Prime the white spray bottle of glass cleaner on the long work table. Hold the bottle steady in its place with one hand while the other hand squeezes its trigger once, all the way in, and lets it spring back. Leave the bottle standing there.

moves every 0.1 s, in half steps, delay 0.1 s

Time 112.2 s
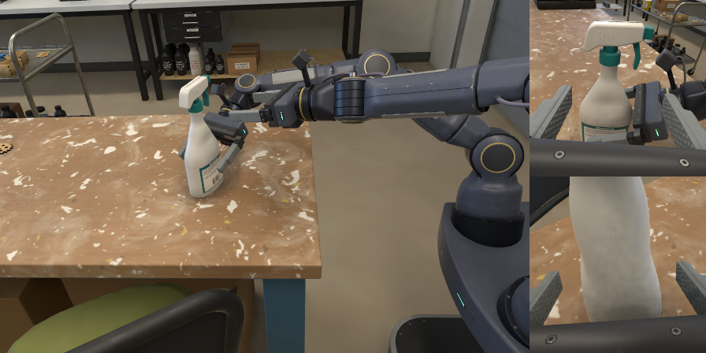C534 R454625456449544426417500556110e562590498 L483587449413521544545500589086e594551377

R502498499498500501460 L462506520
R502498499500500500460 L440514530500502500500
R501498498500500500460 L429514535
R501498498500500500460 L421518538
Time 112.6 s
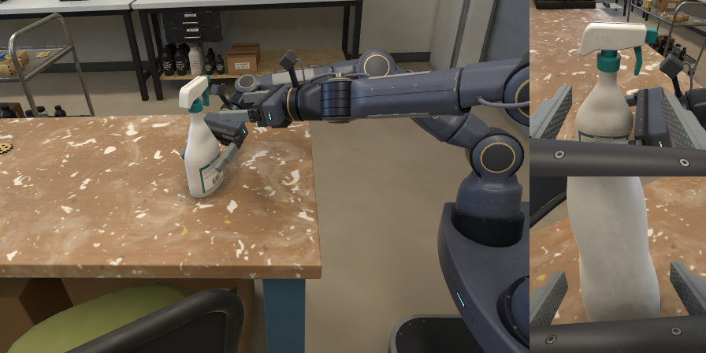C534 R454625456449544426417500556084e562590498 L474589454413521545546500589086e587557387

R501498498500500500469 L422516541e474576621
L436510538e477582608
L450508530e474576579
L464504520e474560548
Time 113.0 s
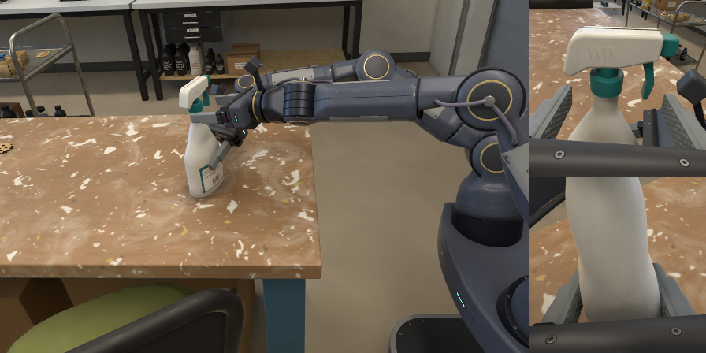C534 R454625456449544426417501556059e562590498 L459593462413521545546500589086e582572408

L474502513e477544529
L487500506e485526512
Le493510504
hold
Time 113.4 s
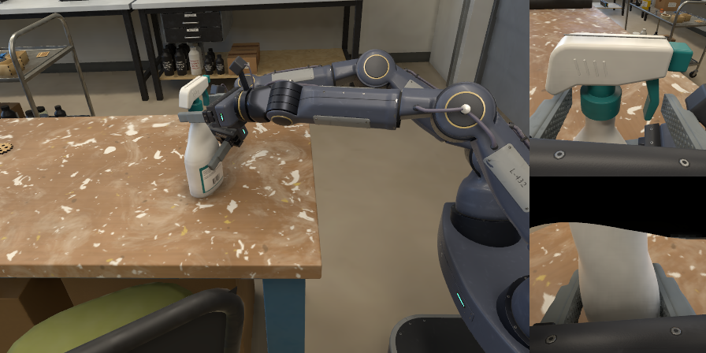C534 R454625456449544426417501556058e562590498 L454594465413521545546500589086e579578412

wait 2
L503498497
R503496497
hold
R503494497
hold
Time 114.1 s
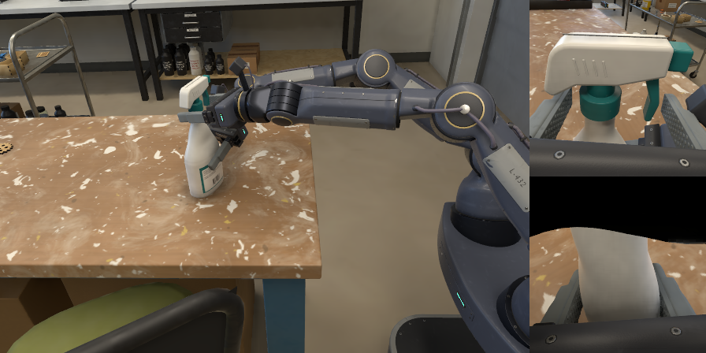C534 R454625456449544426417500556058e562590498 L454594465413521545546500589086e579577412

R503494497
hold
L503498495500500500460
L500498494500500500460
L500498492500500500460
L500498492
L500498494502500501460
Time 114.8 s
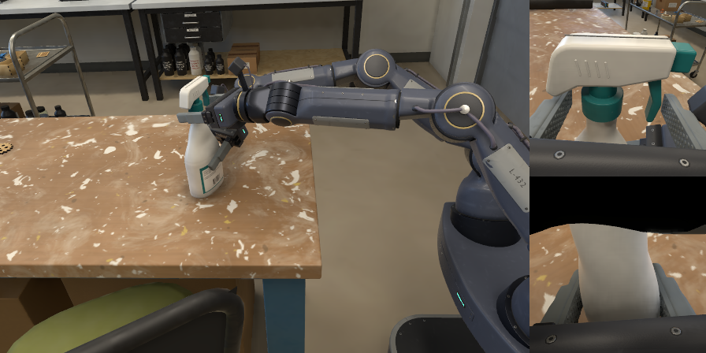C534 R454625456450544426417501556058e562590498 L453594464413521545546500589076e579577411

L501498496502500501469
hold
hold
hold
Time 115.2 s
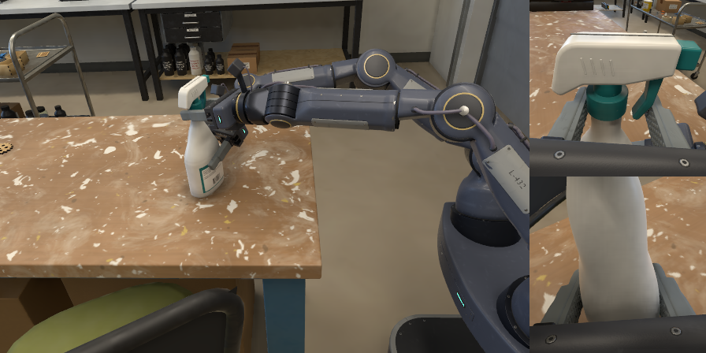C534 R454625456449544426417501556058e562590498 L453594463413520545546501589051e578577410

hold
hold
L506498500501500498539
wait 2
L504496501502502499500
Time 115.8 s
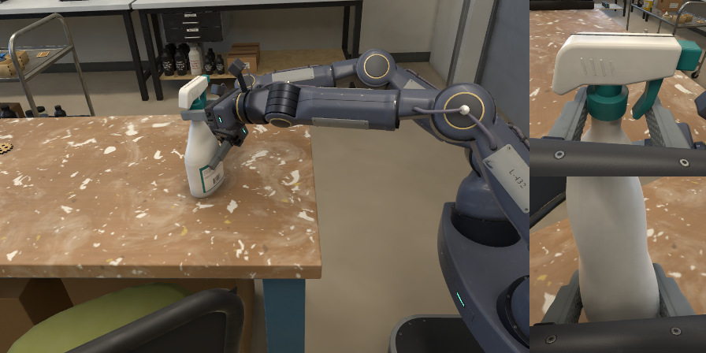C534 R454625456450544425417501556058e562590498 L453594463413521545546501589051e578577411

hold
hold
L503500497
hold
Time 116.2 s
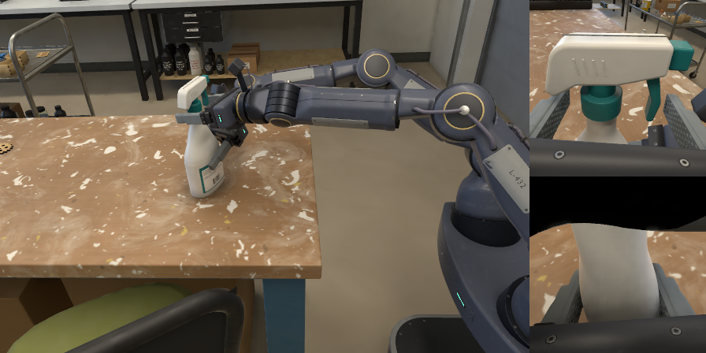C534 R454625456449543425417501556058e562590498 L453593464413521546547500588090e578577410

hold
hold
R503496497501500502540 L523492486
R503496497501500502540 L545486474
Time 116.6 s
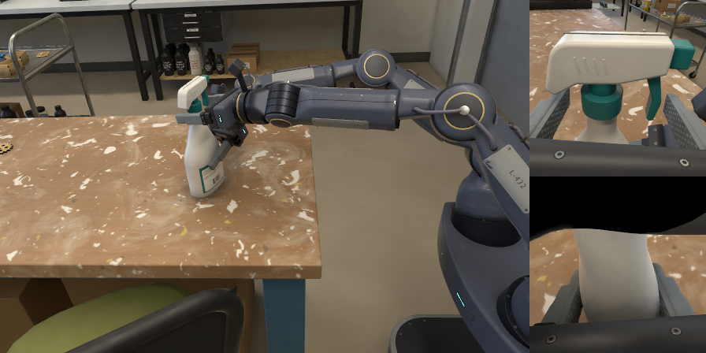C534 R454625456449543425417501556058e562590498 L453594464413521546547500588090e579575409

R504496499502500499540 L561480465
R502498499502500499540 L564486462
R502502499502500499535 L570486461
R501502498500500500500 L582482458e522444389
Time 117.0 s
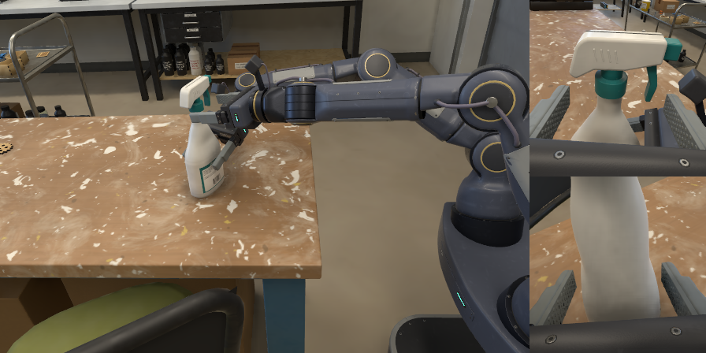C534 R454624456449544426417500556096e562589498 L465591457413521545546500589090e583559388

L590478457
L590480457
R505494505 L582482458
R514488515 L567486464
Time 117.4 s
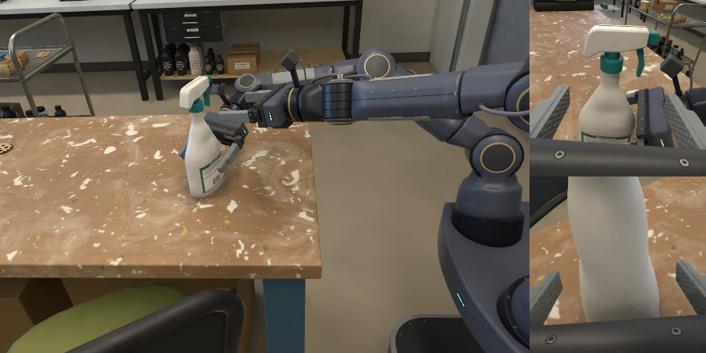C534 R454624456449544426417500556110e562590498 L483586448413520546547500588090e593550372

R528478534 L545490476
R542466555 L522496488
R550456572
R553452575
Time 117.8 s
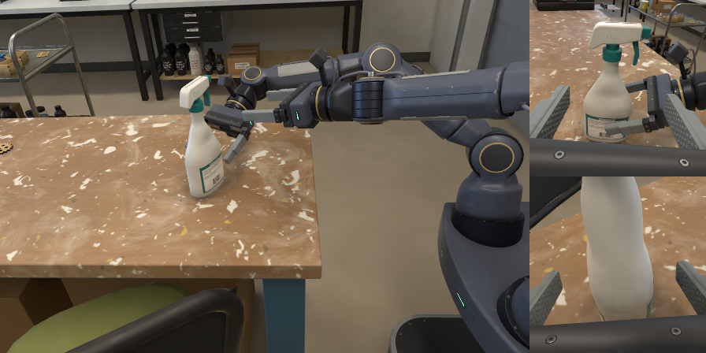C534 R460619465449543426418500557110e570584504 L490585444413521546547500588090e597548367

R553452575
R555452574
R551458567
R542464557
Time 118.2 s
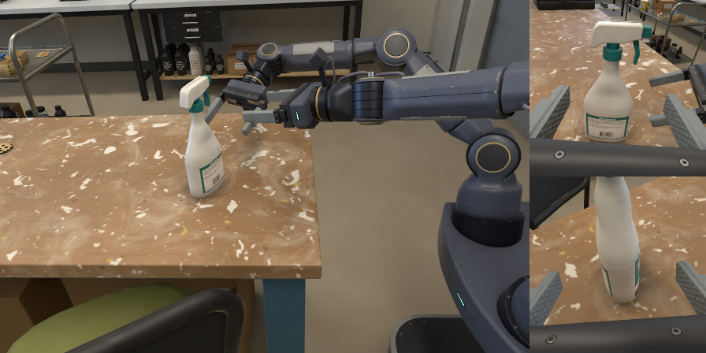C534 R471610480449544426418500557110e579579510 L490585444413521546547500589090e597548367

R529474538
R514486515
hold
hold
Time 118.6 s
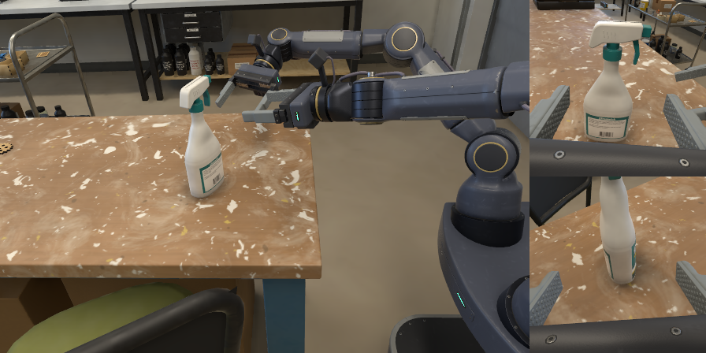C534 R476606487449544426417500556110e582578511 L490585444413521546547500589090e597549367

hold
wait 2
R502500499 L504498499
hold
hold
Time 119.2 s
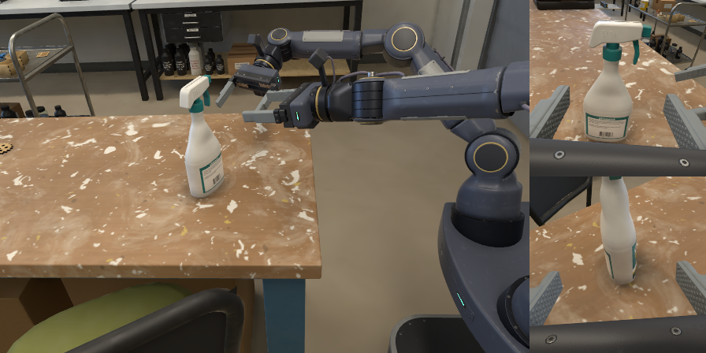C534 R476606487449544426417500556110e582578511 L490585445413521546547500589090e597548367

hold
hold
hold
hold
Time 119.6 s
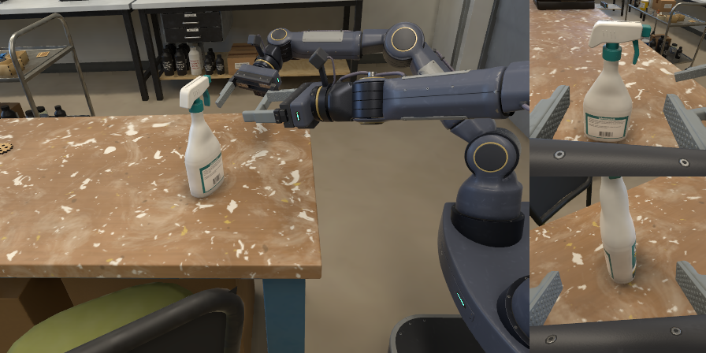C534 R476606487449544426417500556110e582578511 L490585445413521546547500589090e597548367

hold
hold
R501498498
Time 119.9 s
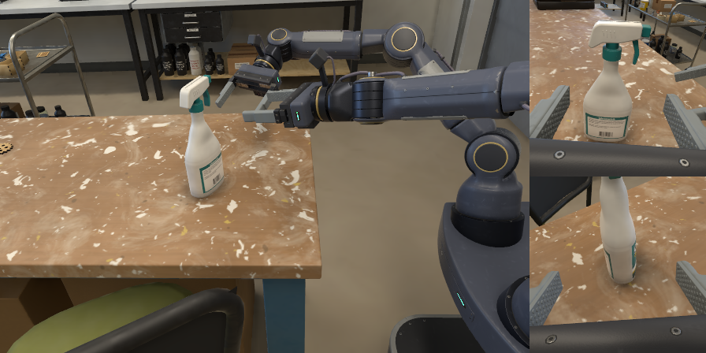C534 R476606487449544426417500556110e582578511 L490585445413521546547500589090e597548367

done
